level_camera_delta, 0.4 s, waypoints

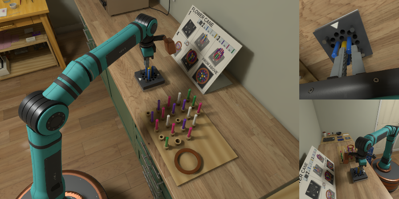R -17 746 860, 0 100 0, -24 0 97, 11. Camera 861, 0 77 64, 100 0 0

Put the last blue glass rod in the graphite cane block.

R501500499500500500517
